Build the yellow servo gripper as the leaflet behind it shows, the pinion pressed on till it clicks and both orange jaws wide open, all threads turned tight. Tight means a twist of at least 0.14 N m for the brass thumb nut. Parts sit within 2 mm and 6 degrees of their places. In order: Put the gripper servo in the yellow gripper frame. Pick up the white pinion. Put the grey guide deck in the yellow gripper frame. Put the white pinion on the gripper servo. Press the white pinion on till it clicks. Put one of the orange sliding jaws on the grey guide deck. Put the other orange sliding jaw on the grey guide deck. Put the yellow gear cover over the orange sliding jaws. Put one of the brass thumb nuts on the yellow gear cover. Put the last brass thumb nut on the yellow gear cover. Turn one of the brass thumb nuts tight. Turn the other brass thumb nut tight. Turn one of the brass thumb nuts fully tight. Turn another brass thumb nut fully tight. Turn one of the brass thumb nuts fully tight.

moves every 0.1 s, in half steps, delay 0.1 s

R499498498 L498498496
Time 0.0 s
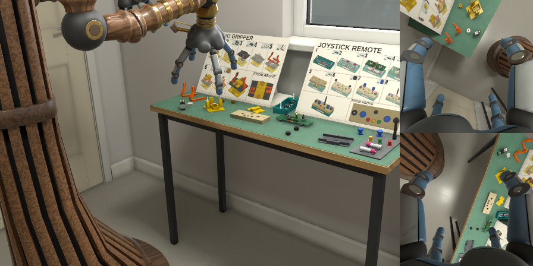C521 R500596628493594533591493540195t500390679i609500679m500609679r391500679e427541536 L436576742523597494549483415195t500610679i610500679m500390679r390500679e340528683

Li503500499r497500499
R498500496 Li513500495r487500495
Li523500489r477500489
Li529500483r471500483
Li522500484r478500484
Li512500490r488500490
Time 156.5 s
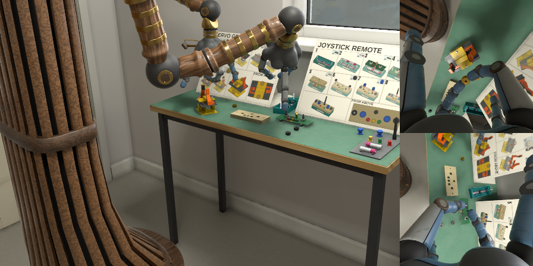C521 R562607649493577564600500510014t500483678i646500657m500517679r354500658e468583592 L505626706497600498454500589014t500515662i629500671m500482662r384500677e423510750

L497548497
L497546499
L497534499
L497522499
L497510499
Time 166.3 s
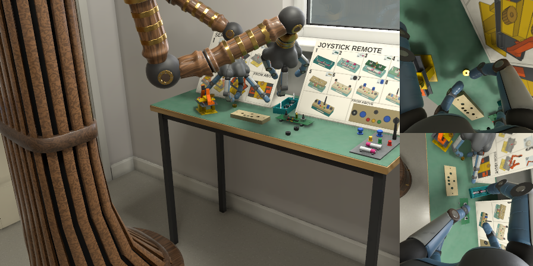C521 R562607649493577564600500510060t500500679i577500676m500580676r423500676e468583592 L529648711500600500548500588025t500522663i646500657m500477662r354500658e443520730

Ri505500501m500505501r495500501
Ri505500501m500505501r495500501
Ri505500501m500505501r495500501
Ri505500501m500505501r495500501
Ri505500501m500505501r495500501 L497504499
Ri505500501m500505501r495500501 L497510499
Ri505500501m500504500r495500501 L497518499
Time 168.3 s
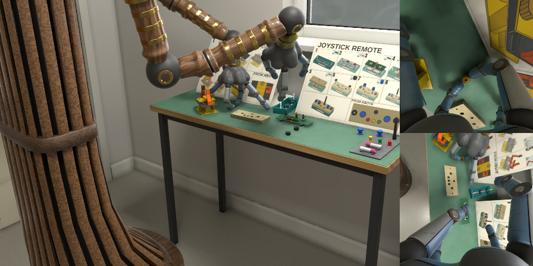C521 R562607649493577564600500510075t500500679i595501679m500595679r406500679e468583592 L529656711500600500548500588024t500522663i646500657m500478662r354500658e444526725

Lt500495500m500505500
Lt500496500m500505500
Lt500499499m500501499
L497502499t500498497i497500503m500504496r502500501
Lt500496496i493500506m500507494r506500505
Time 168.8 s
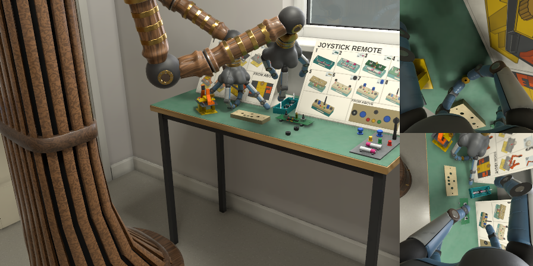C521 R562607649493577564600500510075t500500679i595501679m500595679r406500679e468583592 L529656711500600500548500588015t500517663i646500657m500482664r354500658e444526725

Li493500506r508500506
Li492500506r508500506
L496500502i492500506r508500506
L496502502i492500506r508500506
Li492500506
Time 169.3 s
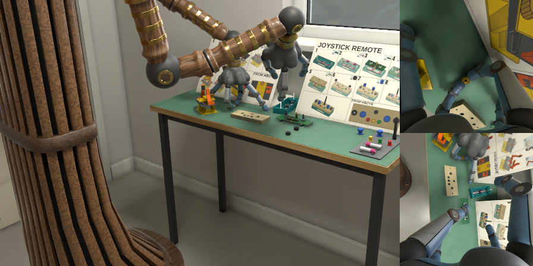C521 R562607649493577564600500510075t500500679i595501679m500595679r406500679e468583592 L529656711500600500548500588014t500517662i638500664m500483661r362500664e444526725

hold
Lr508500506
hold
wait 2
L497492499
L497482499
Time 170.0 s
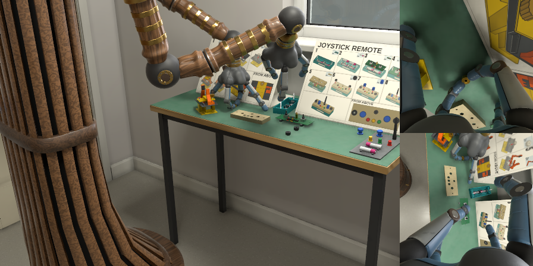C521 R562607649493577564600500510075t500500679i595501679m500595679r406500679e468583592 L529656711500600500548500588014t500517662i637500665m500483661r363500665e444526725

L496464500500498500500i492500505m499506497r508500505
L496442500i493500504r507500504
L496422500t500496497i494500504r507500504e493456534
L495414498500498500500t500495497i493500504r507500504e494446536
L491410500500496500500e492444536
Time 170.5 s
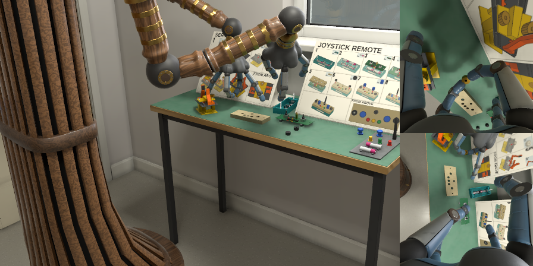C521 R562607649493577564600500510075t500500679i595501679m500595679r406500679e468583592 L528641711501600500547499588014t500517662i626500673m500483662r376500673e441518732

L487412495498492501500i498500501r504500502e489450534
L468430493499478503500i498500500m500507496
L448452486499464503500
L427470480499450503500i497500501r502500501
L415484477501440502500i496500502m500507495e450494536
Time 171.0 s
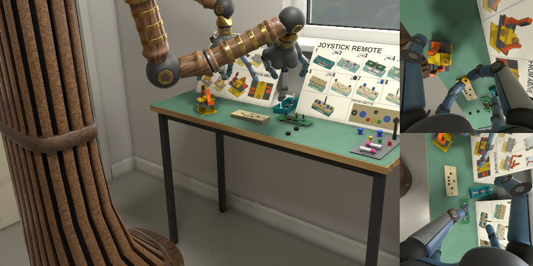C521 R562607649493577564600500510075t500500679i595501679m500595679r406500679e468583592 L520623709501600501526499597014t500516662i620500675m500482662r381500676e435505744

L408494476501438502500e447502533
L410502475499438503500e444514527
L418512478499442503500e448520521
L430522481499452503500
L455534488499470503500
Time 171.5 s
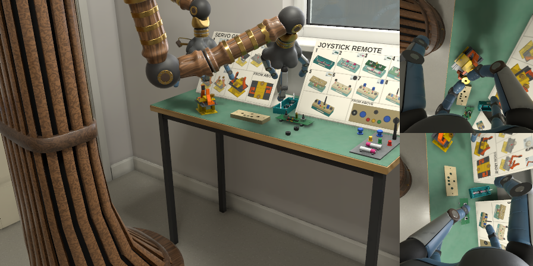C521 R562607649493577564600500510075t500500679i595501679m500595679r406500679e468583592 L496623704500600501469499595014t500516662i616500677m500483662r382500676e419506753

L479546492500486500500
L492552497500496500500
L497550499
L497536499e509520487
L497524499500500500500e509510491
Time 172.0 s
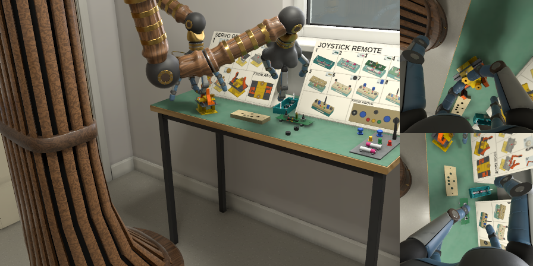C521 R562607649493577563600500510075t500500679i595501679m500595679r406500679e468583592 L492637702499600501459499591014t500516662i616500677m500483662r382500677e415516752

L497510499
hold
L499498498
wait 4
L500500500
L501504502
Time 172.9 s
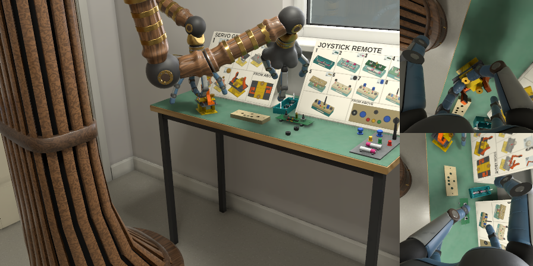C521 R562607649493577564600500510075t500500679i595501679m500595679r406500679e468583592 L492639702499600501459499591014t500516662i616500677m500483662r382500677e416517751

L501506502497500499500
L500508500
L500508500
L497508499
L497506499
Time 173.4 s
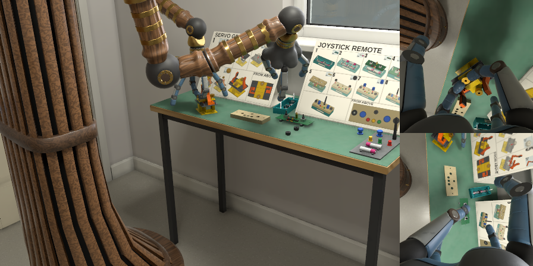C521 R562607649493577564600500510075t500500679i595501679m500595679r406500679e468583592 L492641703499600500459500591014t500516662i616500677m500483662r382500677e416518750

hold
hold
L500498500500510500500
L500500500500520500500
L499500498500522500500
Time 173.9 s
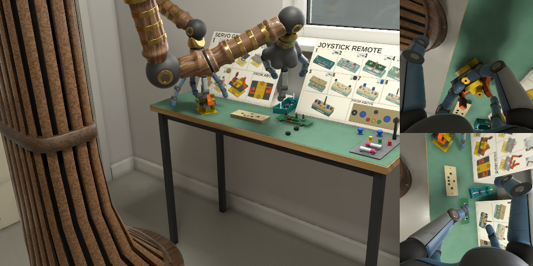C521 R562607649493577564600500510075t500500679i595501679m500595679r406500679e468583592 L492642703499600500462500593014t500516662i616500677m500483662r382500677e416519750

L497500499500524500500
L497500499500524500500
L499500498500520500500
L499500498500512500500
hold
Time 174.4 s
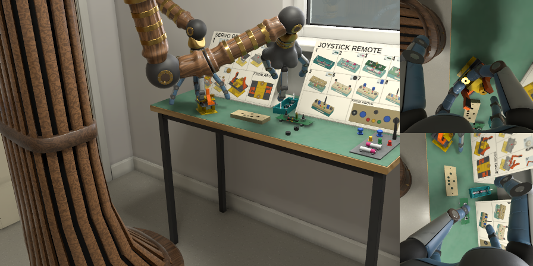C521 R562607649493577564600500510075t500500679i595501679m500595679r406500679e468583592 L492642703499600500483500599014t500516662i616500677m500483662r382500677e418517750

hold
Lt500497498m501505497
Lt500499499m500502499
Lt500501500m500499500
Lt500501500m500499500
Lt500502500m500498500
Lt500502500m500497500
Lt500503500m500497500
Lt500503500i504500498m500498500r497500498
Li516500491r485500491
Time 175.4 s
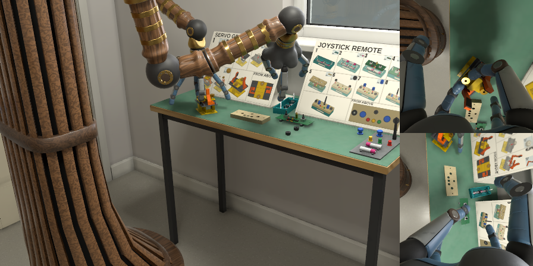C521 R562607649493577564600500510075t500500679i595501679m500595679r406500679e468583592 L492642703499600500485500599021t500520662i616500677m500479662r382500677e418517750

Li522500487m500499501r480500487
Li519500488
Lt500501501i514500490r487500490
Li509500493r491500493
R496498502501498497500 L497496499t500498500i506500495m500502500r492500494
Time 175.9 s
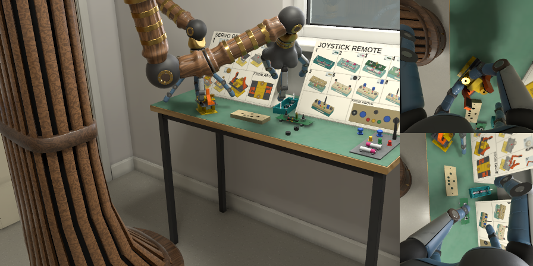C521 R562607649493577564600500510075t500500679i595501679m500595679r406500679e468583592 L492642703499600500485500599024t500522662i640500663m500478663r362500663e418517750

R492500506499490487500 L497490499500496500500t500495500m500505500
R485502511496478476500 L498482501500490500500t500495500e500490504
R473502519491462460500 L498466501500484500500t500495500m500505500e497484508
R465504529487448447500 L497452499500484500500t500495500m500505500e492478512
R462506533485442443500 L496444500500486500500t500495500m500505500e491474515
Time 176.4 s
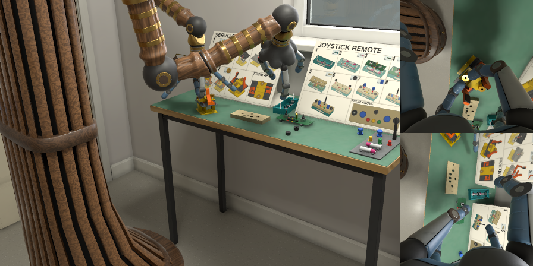C521 R559608652497580560595483528075t500500679i595501679m500595679r406500679e465585587 L492638703499600500478500597015t500517663i645500658m500483663r353500657e418514751

R461504535483438444500 L496444506500486500500t500495500m500505500e490474516
R463504534481436447500 L490454522499474503500t500495500m500505500e479480516
R463506534480436450500 L482468539497460503500t500495500m500505500e466490518
R463506534477434453500 L480476553497448503500t500495500m500505500
R462506533473432455500 L474482560496440506500t500497498m500506496r501500501
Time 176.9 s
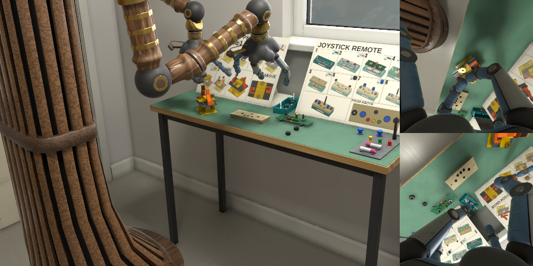C521 R550610661510588546542454578075t500500679i595501679m500595679r406500679e461586577 L490625707498600499455500589000t500509663i646500658m500490663r354500657e411508756

R461504535473430460500 L473488561494436507500t500490492i497500503m500516487r504500504
R463506534472430462500 L474490560493436508500t500493494i490500508m500512491r509500508e450508512
R463506534470430468500 L477492556488438508500t500497498m500505497r509500507e451510509
R464506532466428474500 L478494554485440507500t500500499i492500506m500502498r508500506e448520506
R465506534469426479500 L477498550484440507500i492500505m500502498r506500504e444524503
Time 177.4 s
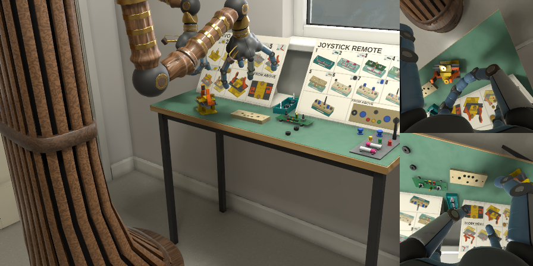C521 R540612671518593531466476591075t500500679i595501679m500595679r406500679e459586580 L484621724495599489412501547000t500507662i638500664m500492663r361500664e396510761

R465506534474426486500 L477496552481440506500i494500504r506500504e444524501
R466506531478424490500 L477496550479440503500m500502498e436526498
R468506530481424491500 L477496550479440498500t500499499e430528496
R467506533481424493500 L478496549480438496500r501500500e426530492
R466506531482422495500 L478498547482438495500i501500499e424532486
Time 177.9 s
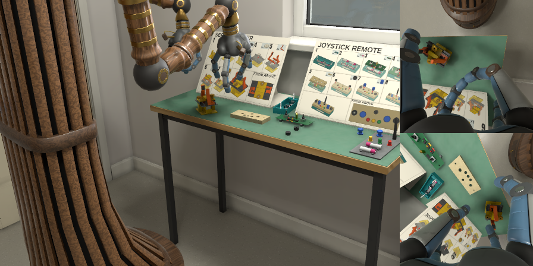C521 R531614680514597519411504545075t500500679i595501679m500595679r406500679e458584592 L478621739503595469401500490000t500508662i630500669m500492662r369500669e378517761

R467506533485422496500 L476498548481440493500r499500499e419534482
R466508531485422496500 L475498546482440490500e415536477
R466506531486422498500 L475496546485440487500e412538470
R466504531487422499500 L477496546486440484500e413538463
R468506530487420499500 L476496544488440483500e415540457
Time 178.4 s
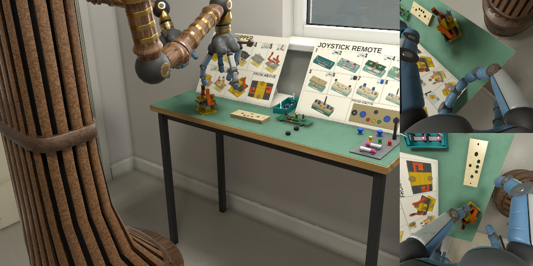C521 R521617690506599511405509470075t500500679i595501679m500595679r406500679e459582602 L472620753531588463424500435000t500508662i631500669m500492662r369500669e353526756

R469506529489424500500 L479496540491444484500e426538457
R479504521494448501500 L487496525495464489500
R489500509498474501500e513496509 L494498507498486495500
R494500505500484500500e527500497 L500500500499494498500
R495500504500486500500e537500490 L500498500
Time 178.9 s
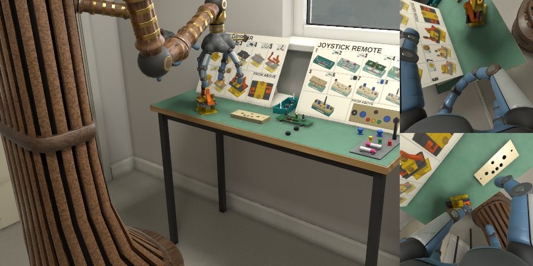C521 R514618697502600504437504423075t500500679i595501679m500595679r406500679e461579608 L469619762554580473456500410000t500508662i631500669m500492662r369500669e337533747

R493500503500486500500e541498488 L497498499501496497500
R493502503500484500500e542496490 L496498502501494497500
R491500504501484502500e541496493 L496498502499496498500
R493500503499484503500e543494494 L497498499499496498500
R494500505498484501500e544492495 L498498501499494498500
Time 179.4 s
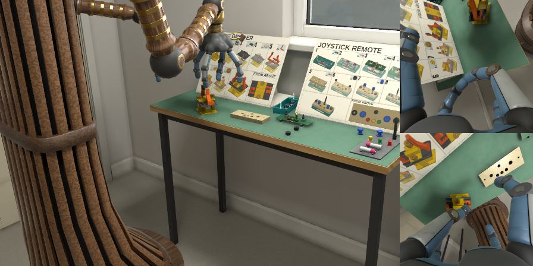C521 R512619699502600503449504414075t500500679i595501679m500595679r406500679e471579605 L468620763556579476460500409000t500508662i631500669m500492662r369500669e335534746

R494500505500484500500e546492495
R492500506501482502500e552490494 L499498498500498500500
R490500507499480503500e559484495
R490500507499478503500e562480496
R492502506499476503500e565478497 L499498498
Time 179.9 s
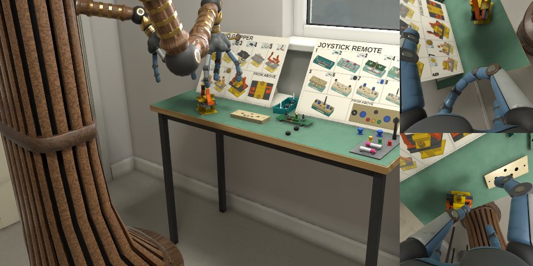C521 R509619701501600502465502406075t500500679i595501679m500595679r406500679e484577602 L468620764557579477463500407000t500508662i631500669m500492662r369500669e334535745

R491502509499476503500e565474499
R491500509499478503500e565470503
R489504509499476503500e571464505
R487514515501470502500e586450510
R486524517501468502500e594436514
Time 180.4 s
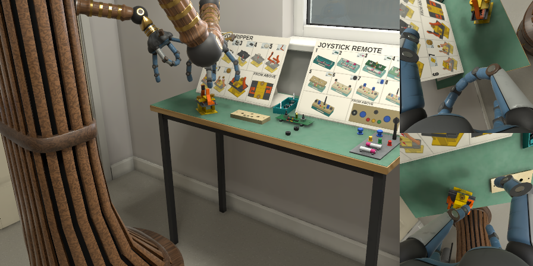C521 R507621704501600500487500401075t500500679i595501679m500595679r406500679e502570601 L468620764557579477463500407000t500508662i631500669m500492662r369500669e334535745

R492536510501478502500e570448514
R497542503501490502500e533472509
R498534501502496504500e514486507
R498522501e510490507
R498512501e507494506
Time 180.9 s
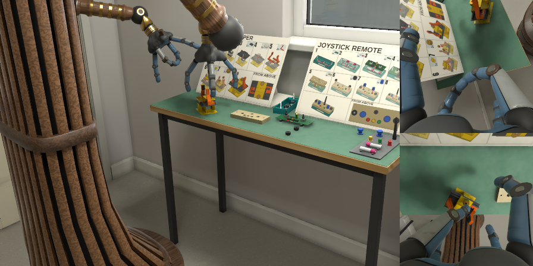C521 R505631706500600499505499400075t500500679i595501679m500595679r406500679e517559603 L468620764557579477463500407000t500508662i631500669m500492662r369500669e334535745

hold
hold
hold
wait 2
R500498496 Lm500502498
R502498495 L500498496
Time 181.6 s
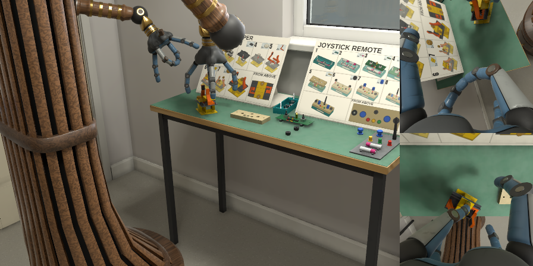C521 R505633707500600500505500400075t500500679i595501679m500595679r406500679e518559603 L468620764557579477463500407000t500508662i631500669m500492662r369500669e334535745

hold
hold
R501498497 L501498497
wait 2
R501504497
R500508496e510490507
R500514496e514486507
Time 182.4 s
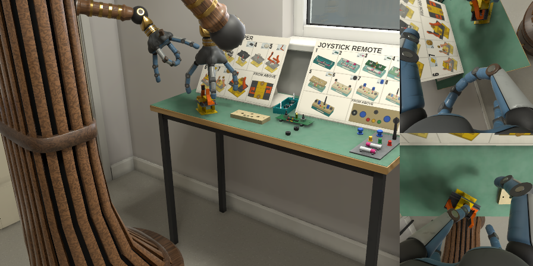C521 R505633706500600500505500400075t500500679i595501679m500595679r406500679e518559602 L468620764557579477463500407000t500508662i631500669m500492662r369500669e334535745

R501518497502506499500e508490507
R499512498500542500500
R499510494500584500500
R499510494500602500500
R498508495500606500500
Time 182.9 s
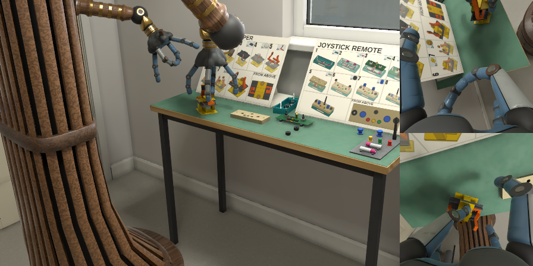C521 R506635707500600501472501404072t500503677i595500679m500595679r406500679e517560602 L468620764557579477463500407000t500508662i631500669m500492662r369500669e334535745

R498508495498608501500
R498508495498608501500
R496508495500606500500
R496508495500606500500
R496508495500606500500
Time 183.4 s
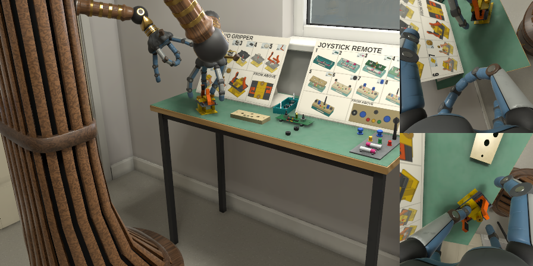C521 R506635706500600500403500475071t500504677i595500679m500595679r406500679e504569601 L468620764557579477463500407000t500508662i631500669m500492662r369500669e334535745

R497508497499604498500
R497508497500602500500
R497508497500600500500
R498508496500600500500
R498508496500602500500
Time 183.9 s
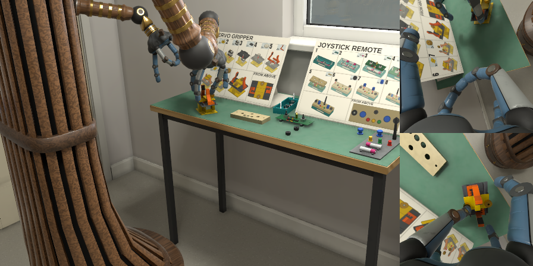C521 R506635706500600500426500568071t500504677i595500679m500595679r406500679e493573603 L468620764557579477463500407000t500508662i631500669m500492662r369500669e334535745

R498506496500598500500e481506506
R498498496500562500500
R500486496500516500500
R501486497500464500500
R501492497500422500500
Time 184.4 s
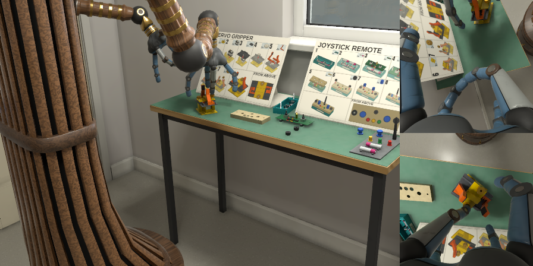C521 R505634706500600500483500599074t500501678i595500679m500595679r406500679e488575603 L468620764557579477463500407000t500508662i631500669m500492662r369500669e334535745

R500498496500402500500
R498498496500398500500
R499498498500400500500
R499498498500400500500e542480501
R501498497500398500500
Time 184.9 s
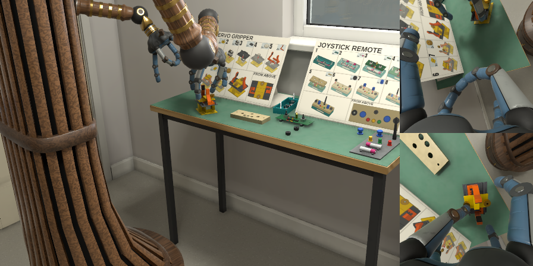C521 R505634706500600500413500549075t500500678i595501679m500595679r406500679e495573602 L468620764557579477463500407000t500508662i631500669m500492662r369500669e334535745

R501498497500398500500
R501498497501396502500
R501498497501396502500
R500498496500396500500
R498498496500394500500
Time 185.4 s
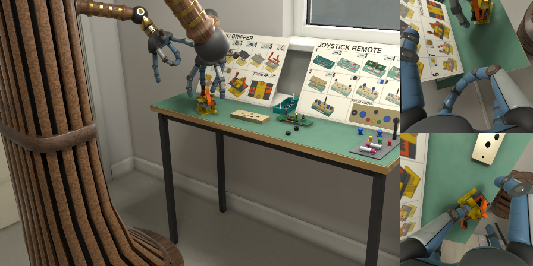C521 R506634706500600500412501452075t500500678i595501679m500595679r406500679e507567601 L468620764557579477463500407000t500508662i631500669m500492662r369500669e334535745

R499498498498394501500
R501498497499396503500
R501498497501402502500
R501508497501438502500e533470509
R499518498501482502500e520478511
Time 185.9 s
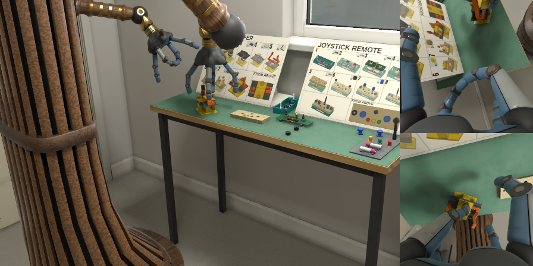C521 R505634706501600500495500400075t500500678i595501679m500595679r406500679e519558602 L468620764557579477463500407000t500508662i631500669m500492662r369500669e334535745

R499514498501528502500e505492506
R500510496500564500500
R500508496500582500500
R499508494500594500500
R498508495500604500500
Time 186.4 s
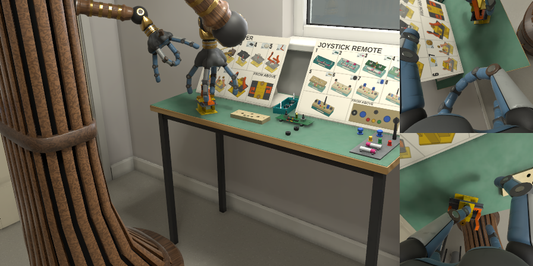C521 R506635707501600500465501406072t500503677i595500679m500595679r406500679e519558603 L468620764557579477463500407000t500508662i631500669m500492662r369500669e334535745

R498508495500608500500
R498508495500608500500
R498508496500608500500
R497508497500608500500
R497508497500608500500
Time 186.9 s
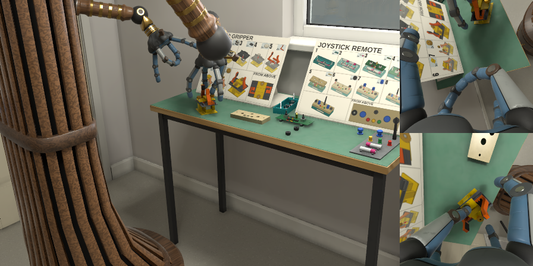C521 R506635706500600500402500480071t500504676i595500679m500595679r406500679e506567601 L468620764557579477463500407000t500508662i631500669m500492662r369500669e334535745

R498508496500608500500
R498508496500606500500
R498508496500604500500e469512505
R498508496500604500500
R498508496500604500500
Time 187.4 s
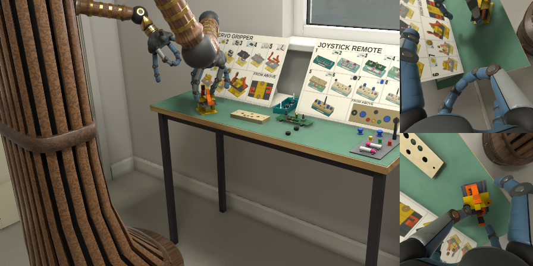C521 R506635706500600500431500573071t500504676i595500679m500595679r406500679e495573602 L468620764557579477463500407000t500508662i631500669m500492662r369500669e334535745

R500504496500586500500
R499492494500546500500
R499486494
R500488496
hold
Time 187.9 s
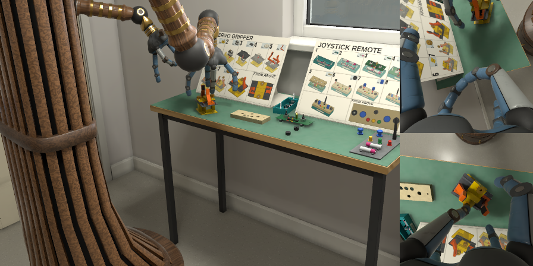C521 R505634706500600500484500599074t500501678i595500679m500595679r406500679e490575603 L468620764557579477463500407000t500508662i631500669m500492662r369500669e334535745

hold
hold
hold
R499500498500458500500
R499502498499414498500
R501500497499400498500e538484502
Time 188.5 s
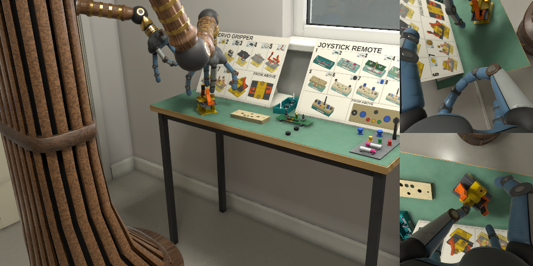C521 R505634706500600500471500596075t500500678i595501679m500595679r406500679e491574603 L468620764557579477463500407000t500508662i631500669m500492662r369500669e334535745

R499498498500400500500
R500498496501398502500
R498498496498396501500
R499498498500396500500
R501498497501396502500e547472503
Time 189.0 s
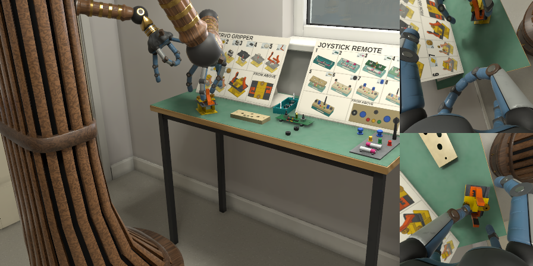C521 R505634706501600500404501527075t500500678i595501679m500595679r406500679e501570602 L468620764557579477463500407000t500508662i631500669m500492662r369500669e334535745

R501498497501396502500
R501498497500394500500
R501498497500394500500
R499496498501396502500
R501498497499396503500
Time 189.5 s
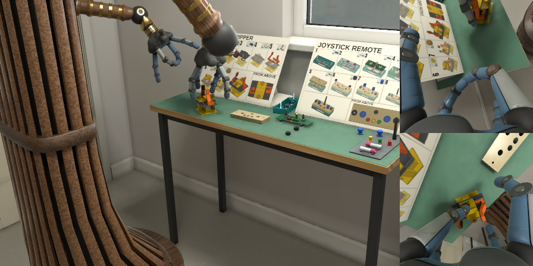C521 R505634706501600500427501431075t500500678i595501679m500595679r406500679e513562602 L468620764557579477463500407000t500508662i631500669m500492662r369500669e334535745

R501498497498396501500
R499500498500406500500
R498510496501446502500
R500518496501494502500
R501512497501548502500
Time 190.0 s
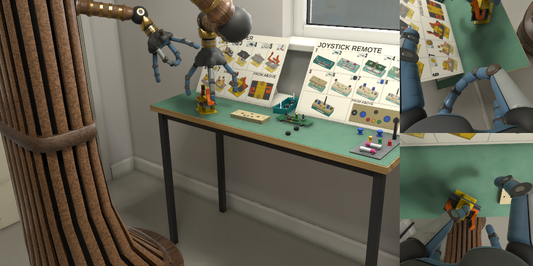C521 R505635706501600500504500400074t500501678i595501679m500595679r406500679e523554604 L468620764557579477463500407000t500508662i631500669m500492662r369500669e334535745

R500512496500590500500
R499510494500608500500
R499510494500610500500
R498510495500608500500
R498508495500608500500
